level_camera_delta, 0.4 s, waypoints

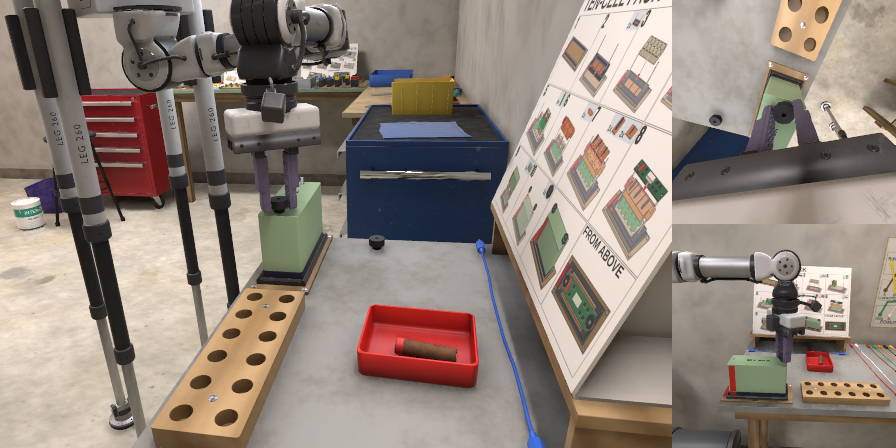R -82 202 596, 0 100 0, -92 0 -39, 24. Camera 327, -1 37 93, 100 3 0

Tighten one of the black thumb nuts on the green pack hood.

R500500500501607499497
